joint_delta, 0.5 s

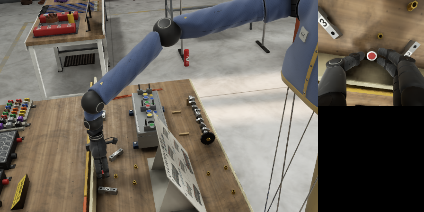R joints 81 10 -115 47 -64 11 36, 976 -120 37, 0 0 -100, -8 100 0, 35, tips 0 -29 177, 15 29 178, -15 29 178. Torso joints 887. Base. Camera 873 1090 1081, -12 -84 -52, -98 17 -5

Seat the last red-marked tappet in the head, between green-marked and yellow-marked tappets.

R498500500500502498500471t500507500i500490500m500490500 B500500500
